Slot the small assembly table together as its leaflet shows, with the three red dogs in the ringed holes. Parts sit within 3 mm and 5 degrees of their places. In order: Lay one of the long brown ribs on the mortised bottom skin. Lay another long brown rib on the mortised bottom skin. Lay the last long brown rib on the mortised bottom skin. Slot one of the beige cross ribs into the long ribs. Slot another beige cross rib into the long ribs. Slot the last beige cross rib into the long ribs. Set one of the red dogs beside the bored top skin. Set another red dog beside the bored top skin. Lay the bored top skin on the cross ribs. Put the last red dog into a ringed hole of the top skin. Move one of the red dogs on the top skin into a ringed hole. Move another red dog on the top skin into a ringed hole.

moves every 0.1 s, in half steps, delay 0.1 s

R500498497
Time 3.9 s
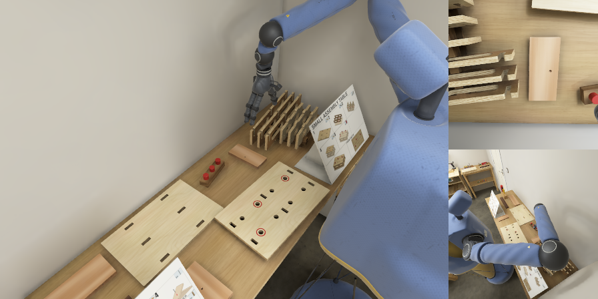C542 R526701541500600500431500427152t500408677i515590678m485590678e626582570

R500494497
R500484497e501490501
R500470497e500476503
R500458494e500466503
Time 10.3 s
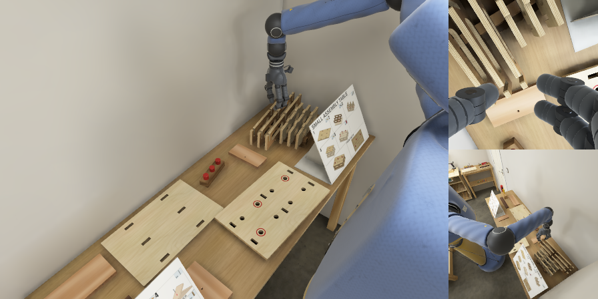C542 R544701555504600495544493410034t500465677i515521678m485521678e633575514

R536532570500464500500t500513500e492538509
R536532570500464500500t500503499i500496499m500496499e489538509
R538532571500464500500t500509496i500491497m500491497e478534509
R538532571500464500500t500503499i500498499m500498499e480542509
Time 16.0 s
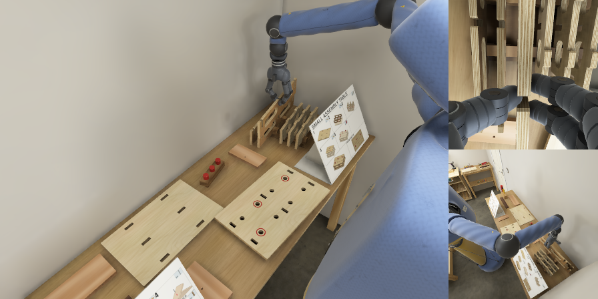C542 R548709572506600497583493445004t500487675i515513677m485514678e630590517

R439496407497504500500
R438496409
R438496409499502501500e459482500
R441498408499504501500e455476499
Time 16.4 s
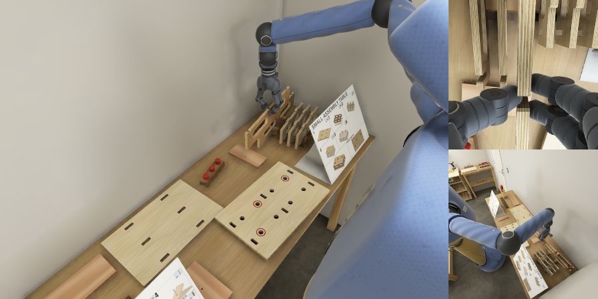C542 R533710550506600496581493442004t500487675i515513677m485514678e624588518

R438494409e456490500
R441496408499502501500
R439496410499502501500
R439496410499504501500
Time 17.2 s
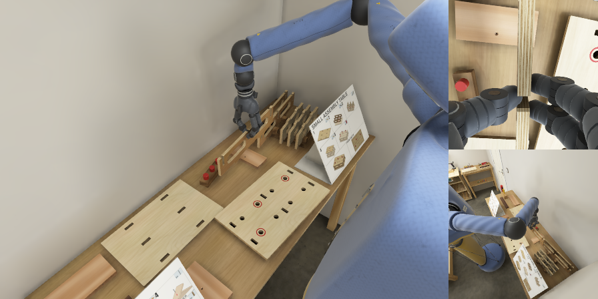C542 R505710510504600495579494439004t500487675i515513677m485514678e601586517

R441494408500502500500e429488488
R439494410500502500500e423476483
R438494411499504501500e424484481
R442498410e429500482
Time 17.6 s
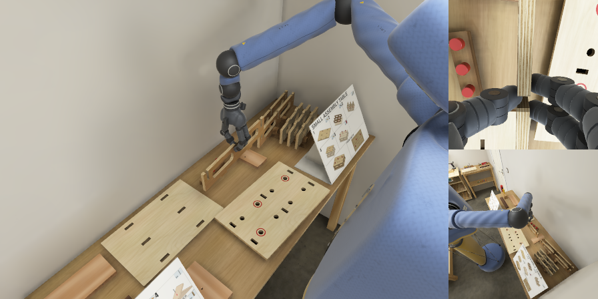C542 R493709493504600496578494437004t500487675i515513677m485514678e588583514

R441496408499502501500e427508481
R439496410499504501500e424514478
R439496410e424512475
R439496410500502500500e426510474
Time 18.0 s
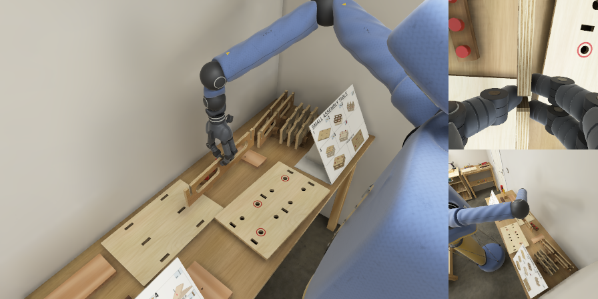C542 R478710471504600495576494435003t500487675i515513677m485514678e567583508

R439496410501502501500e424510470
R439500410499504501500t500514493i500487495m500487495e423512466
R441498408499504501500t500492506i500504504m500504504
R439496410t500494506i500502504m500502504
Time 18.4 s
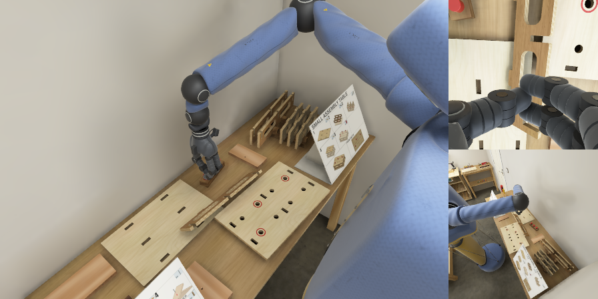C542 R466710454503600495575494434000t500497671i515506674m485506674e553584502

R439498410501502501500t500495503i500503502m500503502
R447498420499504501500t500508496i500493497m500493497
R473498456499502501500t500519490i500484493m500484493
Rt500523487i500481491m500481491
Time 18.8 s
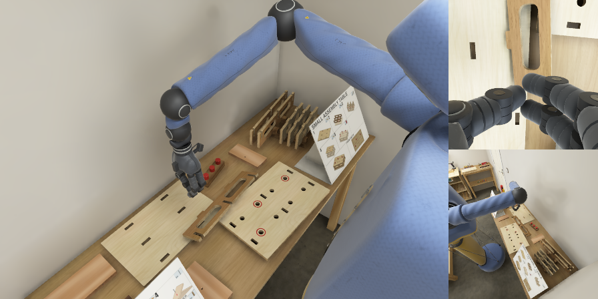C542 R453709435503600495573494432000t500493675i515507677m485507677e537587493

Rt500517492i500486494m500486494
R503500500500500500500t500512494i500490496m500490496
R509510508499498499500t500495500i500507501m500507501
R515520522496496496500t500468504i500535504m500535504
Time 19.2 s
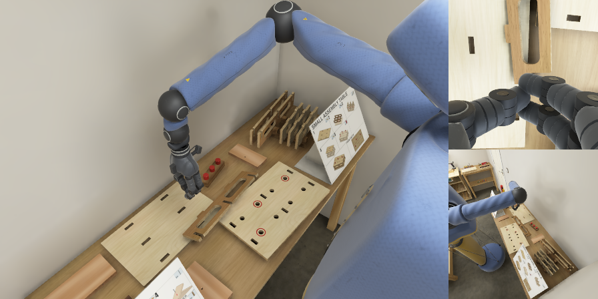C542 R452710434503600494573494432000t500496674i515505677m485505677e536587492

R524528536494496495500t500442502i500554502m500554502
R530532542493496493500t500450501i500545501m500545501
R534534543493496493500t500469498i500530498m500530498
R532532541494496495500i500514498m500514498
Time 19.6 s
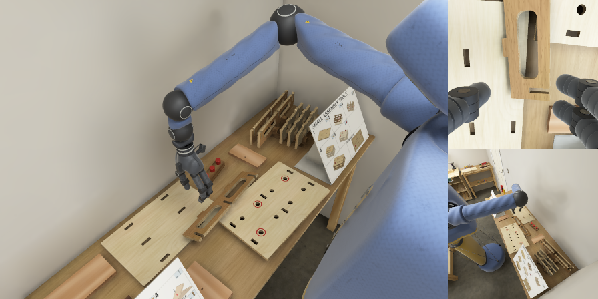C542 R457716442507599490575488435082t500446678i515550680m485550680e541592496

R530532542494494495500
R530534542494494492500t500499500i500502499m500502499e514520511
R530534542494496492500e513516510
R530532542494496495500
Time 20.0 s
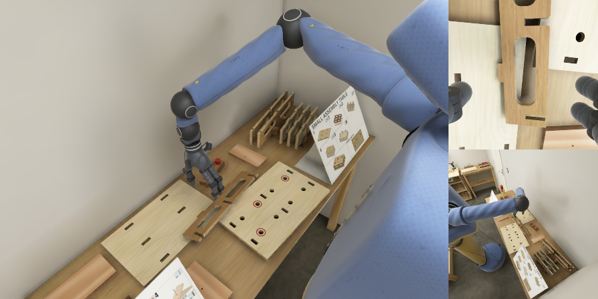C542 R464724452512598485576481438107t500435677i515564678m485564678e547596500

R530532542494496495500
R531532543493494493500
R531534543493494493500
R529534539496496493500
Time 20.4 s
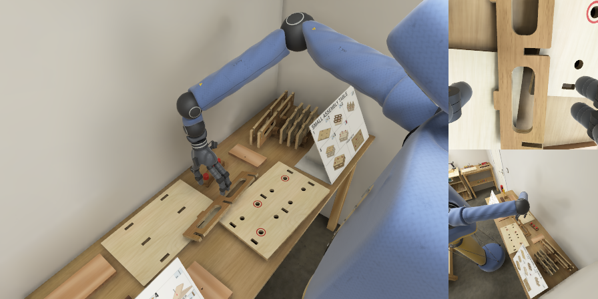C542 R472733463519596480578473443106t500435677i515564678m485564678e552601503

R529540533497496494500
R526544525496496496500
R522544509
R516538498
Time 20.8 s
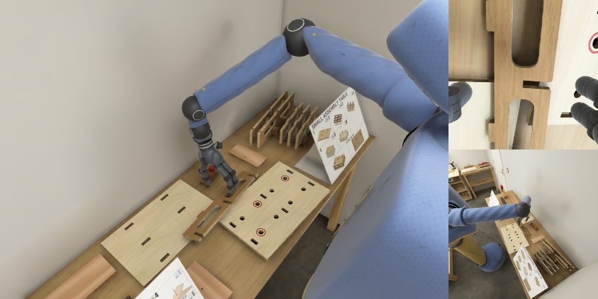C542 R478741469523595477578468447106t500435677i515564678m485564678e553606504

R508520494
hold
hold
hold
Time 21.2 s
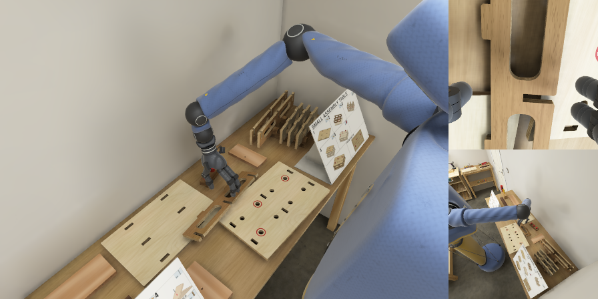C542 R480746470523594477578468447106t500435677i515564678m485564678e553609504

R500498497
R501498499
hold
R501498499
hold
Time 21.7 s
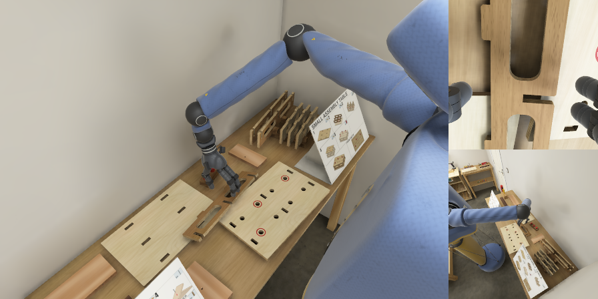C542 R480747470523595477578468447106t500435677i515564678m485564678e553609505

hold
hold
R504512493e489506498
R505526489501500499500e487516493
R505528489
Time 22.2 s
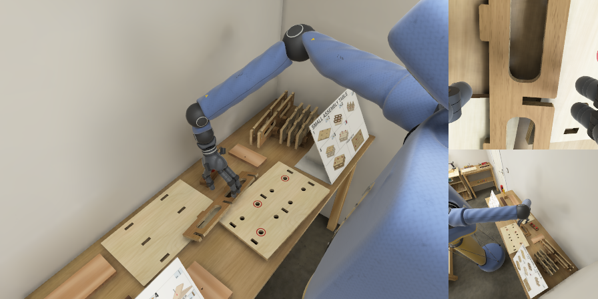C542 R481749469523594477578468447106t500435677i515564678m485564678e553610504

R507524490
R505518494500500500500
R508522491
R507522490
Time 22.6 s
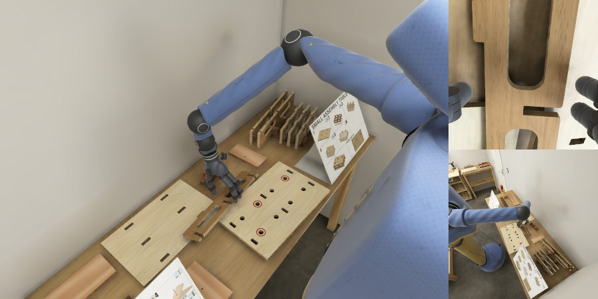C542 R482755468524594477578467447106t500435677i515564678m485564678e552614504

R505518491
R503510494
hold
hold
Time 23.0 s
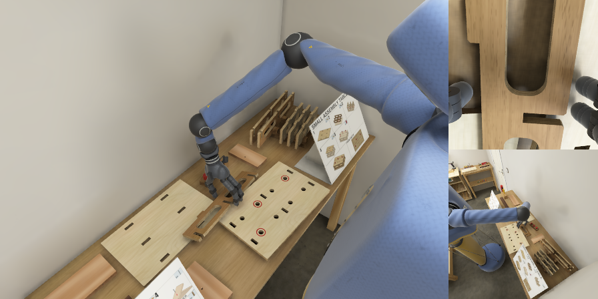C542 R483758467523595478578468446106t500435677i515564678m485564678e552616504

Rt500505500i500496500m500496500
Rt500506500i500495500m500495500
Ri500495500m500495500
Ri500495500m500495500
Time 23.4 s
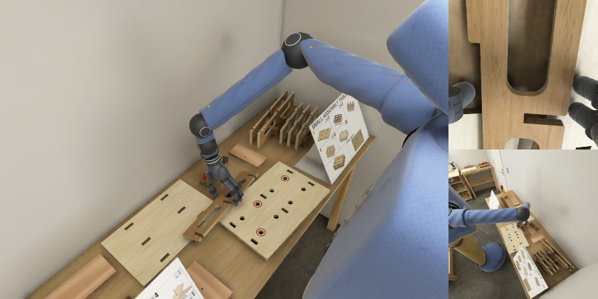C542 R482758467523595478578469446097t500440676i515559678m485559678e552616504

Ri500495500m500495500
Rt500502500i500495500m500495500
Rt500503500i500495500m500495500
Rt500504500i500495500m500501500
Rt500504500i500495500
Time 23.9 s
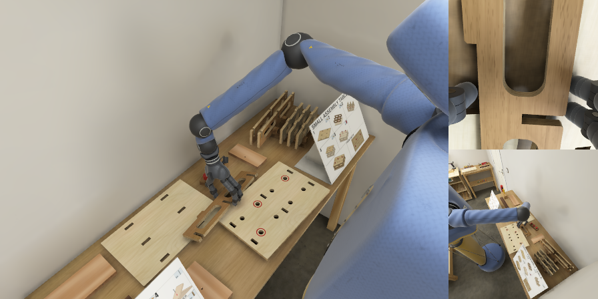C542 R483758467523595477578468446091t500441676i515554678m485555678e552616504

Rt500504500i500495500m500502500
Rt500499500
Rt500504500i500497500m500497500
Rt500510500i500492500m500492500
Rt500517499i500488499m500488499
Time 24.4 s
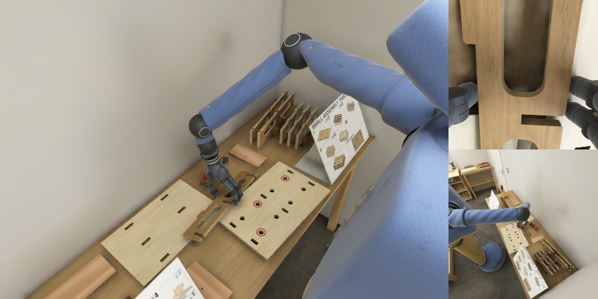C542 R483758467524594477578467446088t500444676i515554678m485555678e552617504

R500496497t500517499i500486499m500488499
R500488497t500517498i500484499m500486499
R500476497i500484499
R497464494503504500500
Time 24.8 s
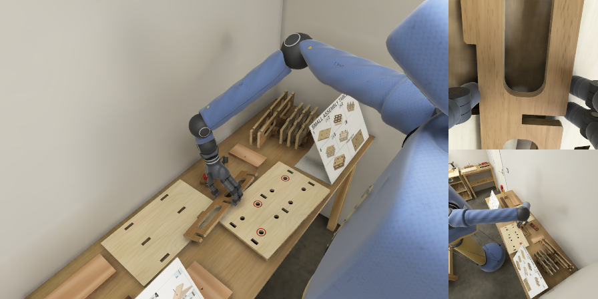C542 R483758467524594477578467447085t500446676i515553678m485554678e552616504

R491462489504508501500
R477474472504508501500
R462490456504506501500
R453498448506504500500e450510472
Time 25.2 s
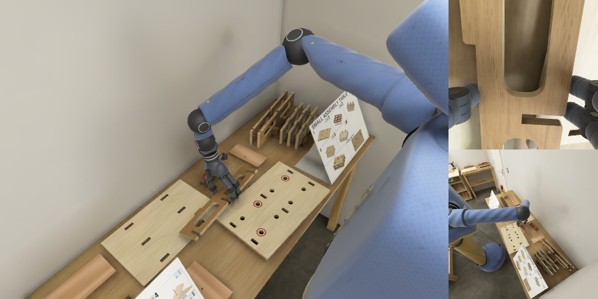C542 R479751463522595479575470442085t500446676i515553678m485553678e550614503

R453498448504504501500e448508473
R453496448504506501500e457510473
R456498450e455514472
R459498453501504501500e460512473
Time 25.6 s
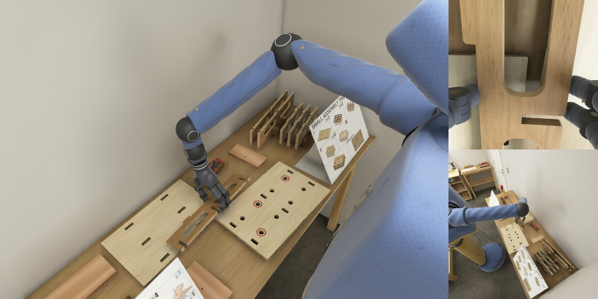C542 R470752453521596481573471438085t500446676i515553678m485553678e542615498

R465500461503506503500e465512478
R477508472
R487514482
R494520492
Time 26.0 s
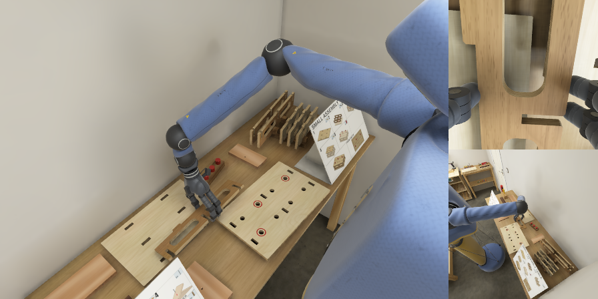C542 R462753445520596482572473436085t500446676i515553678m485553678e535617493

R498520496
R500510497
R501504496500500500500
hold
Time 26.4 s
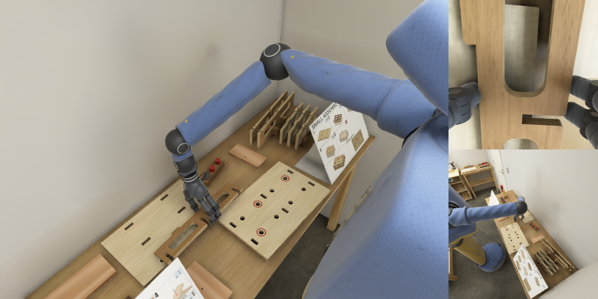C542 R461756444519597482572474435084t500447676i515553678m485554678e533619492

hold
Rt500513499i500489499m500490499
Rt500504500i500496500m500496500
Rt500499500i500501500m500501500
Rt500497500i500501500m500502500
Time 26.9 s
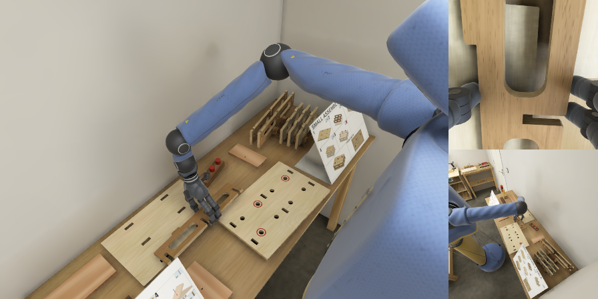C542 R461757444519597483572475435086t500447676i515554678m485555678e533619492

Rt500496500i500502500m500502500
Rt500494500i500503500m500503500
Rt500489501i500507500m500507500
Rt500487501i500506500m500505500
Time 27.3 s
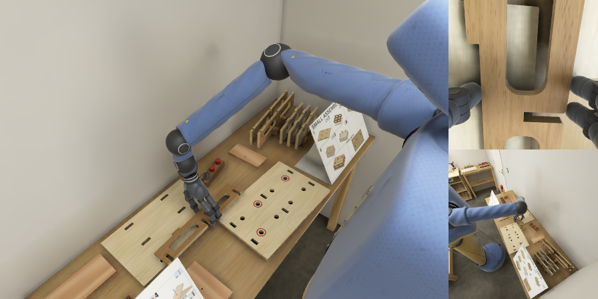C542 R461757444519597483571474435091t500446676i515559678m485560678e533619492

Rt500486501i500503500m500502500
Rt500486500
Rt500486500i500499500
R500504500t500486499
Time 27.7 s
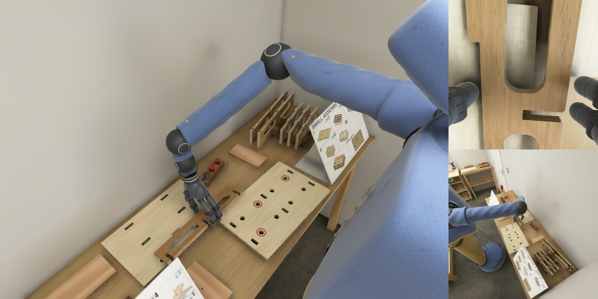C542 R461756444519597483572475435098t500441677i515562678m485562678e534619492

R500502500t500486499
R500496500t500488499
R499488501
R499478501
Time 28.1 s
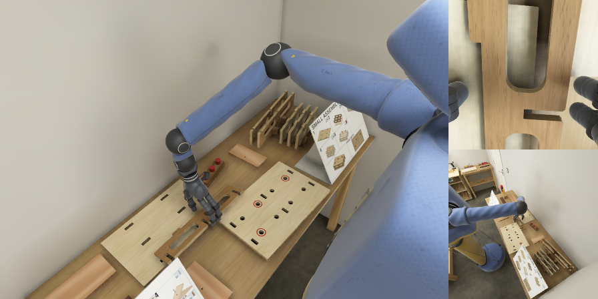C542 R461755444519597483572474435110t500429676i515562678m485562678e534619492

R500468500t500506500
R499466499t500509501
R499470499t500508501
R499482499
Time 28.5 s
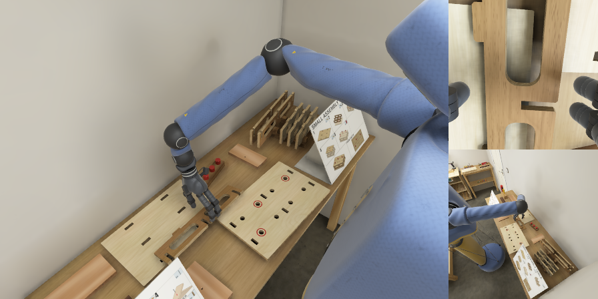C542 R461749445519596482572473435106t500434677i515562678m485562678e534616493

Rt500502500
hold
hold
R503494491506500505500t500503500i500496500m500496500
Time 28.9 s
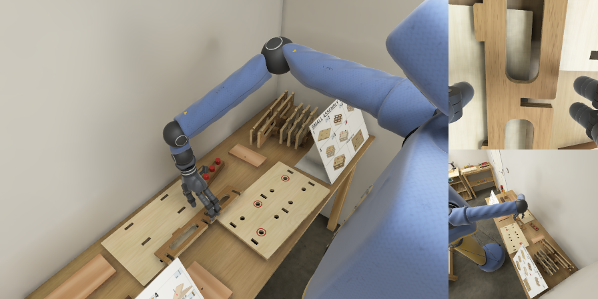C542 R460748445520596482572473435103t500437677i515562678m485562678e534614493

R508488483512500511500t500511500i500488500m500488500
R512484476515500517500t500511500i500488500m500488500
R515482473519500521500t500508500i500488500m500488500
R516482471520500522500t500505500i500488500m500488500e514478511
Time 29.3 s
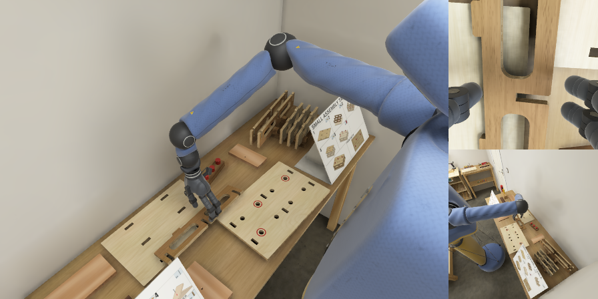C542 R462746442510599491573486433082t500447677i515551678m485551678e537612495

R513480468519498523500t500504500i500488500m500488500
R513480468520498522500t500511500i500488500m500488500
R516484468520500522500t500512500i500488500m500488500
R515486470521500525500t500512500i500488500m500488500
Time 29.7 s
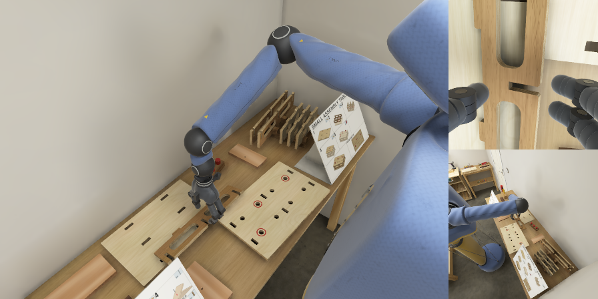C542 R465742435490599509574513434055t500457677i515535678m485535678e539607496

R513490471521500525500t500512500i500495500m500495500
R513496474520500522500t500512500i500495500m500495500
R513504474520500522500t500504499i500496499m500496499
R512510476522500523500t500510496i500488497m500488497e458514469
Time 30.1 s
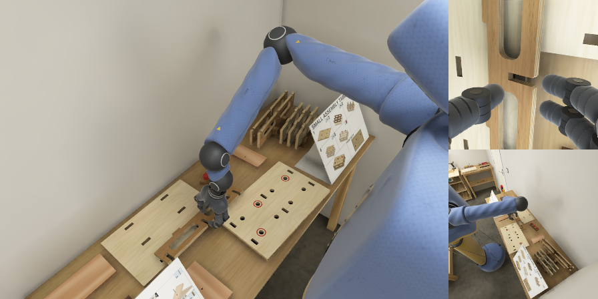C542 R468741431473593524569536438034t500470677i515527678m485527678e534607493

R513516477522498523500t500504499i500498499m500498499e452520463
R512520478520498522500t500510498i500496499m500495499e448526459
R512524481520500522500t500498501i500503501m500502501e440536447
R509528484522502523500t500496502i500504502m500504502e430550434
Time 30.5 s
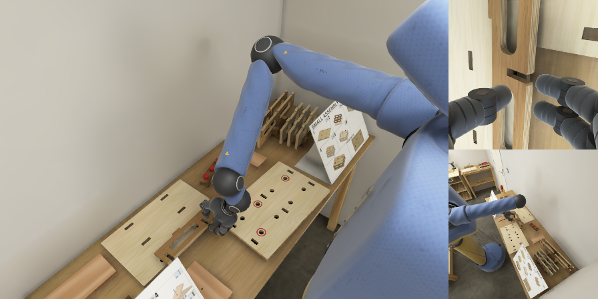C542 R469745427459584536563555445021t500478675i515522676m485521676e525610486

R507532487520500522500t500495502e430552423
R501532490517500516500e427530417
R498528496513500512500m500501500e434510419
R499514499e460504449
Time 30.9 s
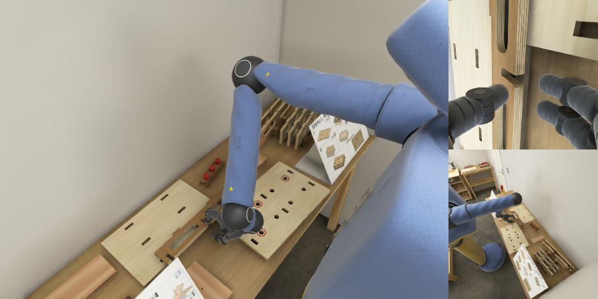C542 R470752426447571545554570453030t500473676i515525678m485526678e510619470

R501504499504502501500e487506485
Re500502497
hold
R500504497
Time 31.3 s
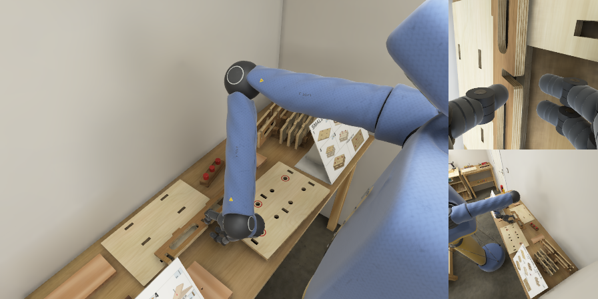C542 R470753426446569548552572454030t500473676i515526678m485526678e504620463

R492506503503500503500e488490486
R482510510506500505500e484494479
R476510513506500505500e497504494
R479510516504500504500e507506513
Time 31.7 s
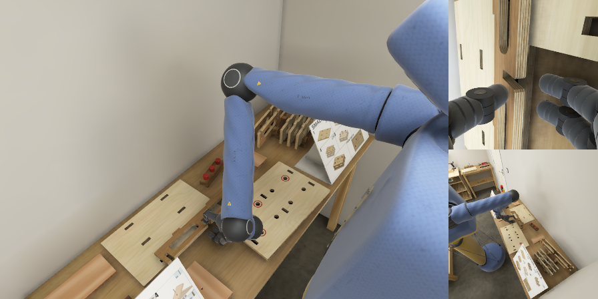C542 R466755428444566550550575457030t500473676i515526678m485526678e502619459

R481508518503500503500e510502510
R485506513503500503500
R492500506
R497498500
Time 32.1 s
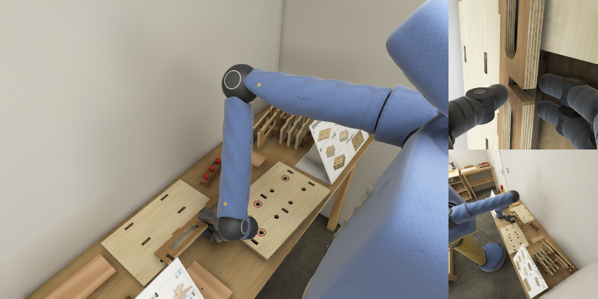C542 R463757432442564551548577458030t500473676i515526678m485526678e502620460

hold
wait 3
Rt500505500i500494500m500495500
hold
Rt500505500i500494500m500495500
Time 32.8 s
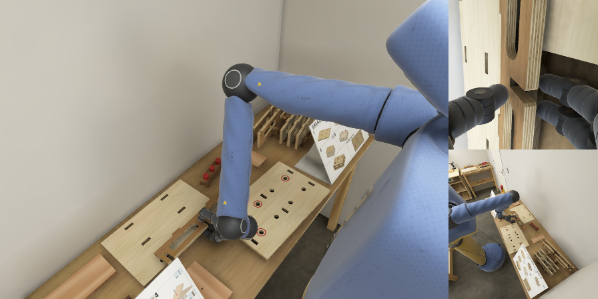C542 R463757432442564551548577458028t500474677i515524678m485525678e502620460

Rt500505500i500494500m500495500
Rt500505500i500494500m500495500
Rt500505500i500494500m500495500
Rt500499500i500494500m500495500
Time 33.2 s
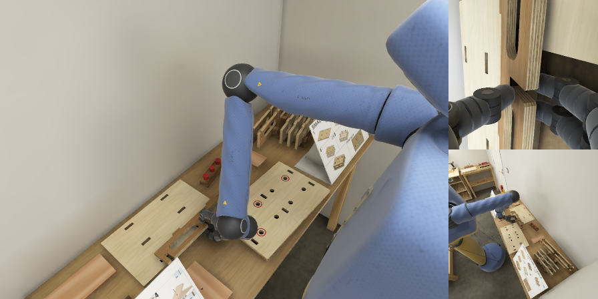C542 R463757432442564551548577458014t500481677i515517678m485518678e502620460

Rt500499500i500499500m500495500
Rt500502500i500498499m500499500
Rt500513496i500491496m500493497
Rt500522491i500483493m500486494
Rt500527486i500478490m500480491
R501490496m500480491
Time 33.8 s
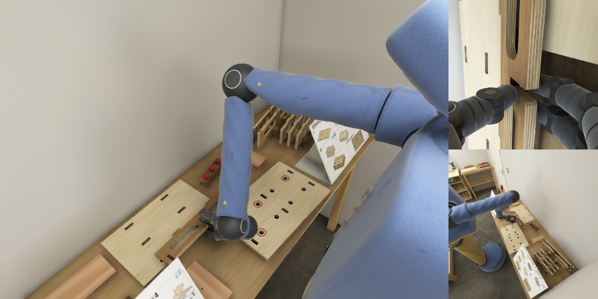C542 R463757432442564551548577458008t500483676i515514678m485514678e502620460

R501480496t500526487i500477490
R499466499497500497500m500480491
R496452502493500490500i500478490
R491448497487500485500
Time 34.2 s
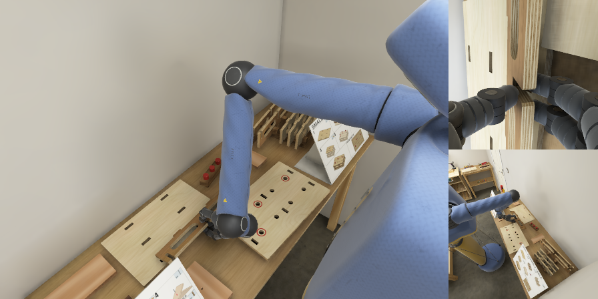C542 R462753432443565550549576457006t500484676i515512678m485513678e503616462

R484452491484500482500e554434565
R478460485481500479500e564462572
R475466485480500478500e563484570
R475468485480498478500
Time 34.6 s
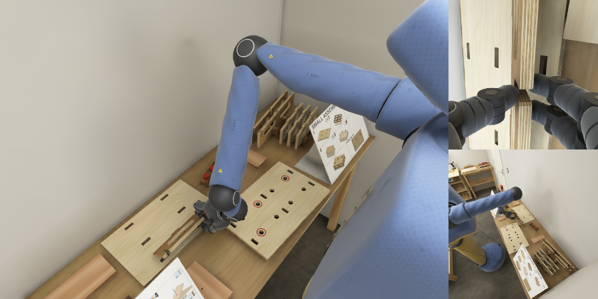C542 R460744431452577543558564449006t500484676i515512678m485513677e513603474

R474468484480498478500
R474468484480500478500
R475470482480500478500
R474472484481498479500
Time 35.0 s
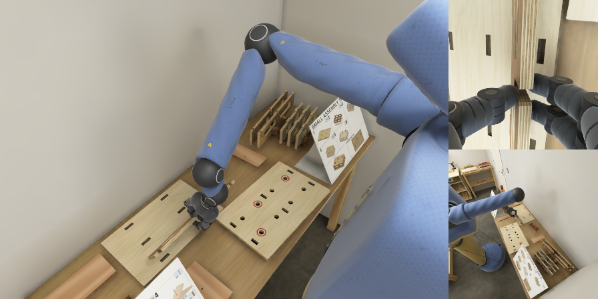C542 R455738428467590530567545441006t500484676i515512678m485513677e521598481

R474476484482498478500
R471480484481500477500
R470486483480500478500e494502495
R468488481481500479500
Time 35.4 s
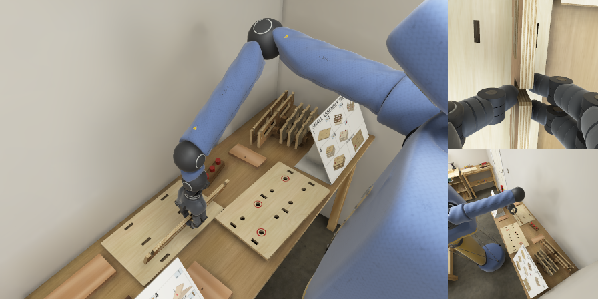C542 R449734424483597516573523436006t500484676i515512678m485513677e523596483

R468490481481500479500
R470494483481500479500
R470500485484500479500
R477510487487500485500
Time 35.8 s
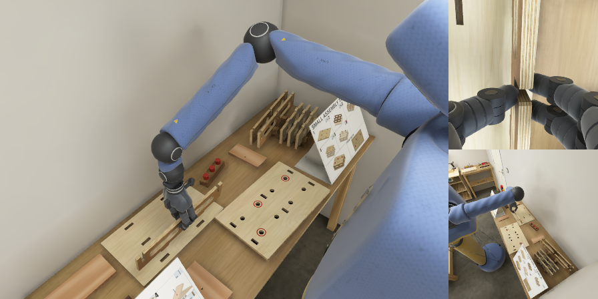C542 R442733420501600499575499434006t500484676i515512678m485513677e517599478

R488522489
R498522496499500499500
R501508499
hold
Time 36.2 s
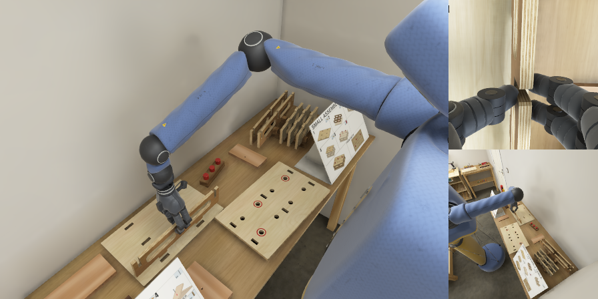C542 R440737419506600494575491435006t500484676i515512678m485513677e516603477

R500498497
hold
hold
R500500497500500494500
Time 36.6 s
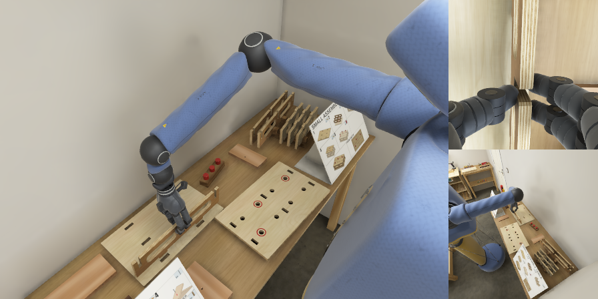C542 R440737419506600494575491435006t500484676i515512678m485513677e516603477

R498506496500500489500
R498508496500502489500
R497506497500502489500
hold
